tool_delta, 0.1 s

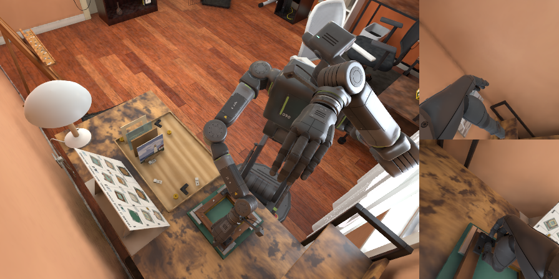R 143 1097 284, 0 100 0, -79 0 -62, 4, tips 18 33 106, 18 60 108, 7 45 65, -10 42 58, -21 41 52. L 186 435 265, -33 81 -49, 45 59 67, 96, tips 15 12 123, 21 -106 124, 4 -106 125, -13 -107 122, -28 -104 102. Base. Camera 1145, 7 81 59, 100 -8 0

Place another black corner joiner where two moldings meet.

R499500500500500500496t500504499i500496498m500500500r500500500l501499501 L500500500 B500500500
